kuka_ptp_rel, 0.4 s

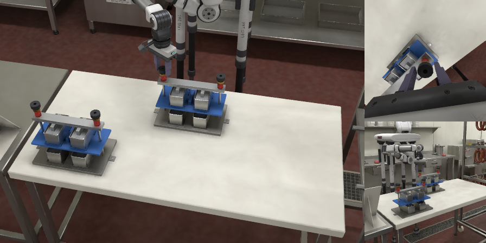R joints 76 112 -78 114 -65 92 72, 649 -103 1030, 0 0 -100, -52 -86 0, 45. Torso joints 606. Base. Camera 2047 301 2140, -70 -17 -69, -22 98 -1

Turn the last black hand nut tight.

PTP_REL {A1 0.09, A2 0.18, A3 3.47, A4 -1.28, A5 1.53, A6 3.34, A7 0.13}
SET_torso({t1 1.0})
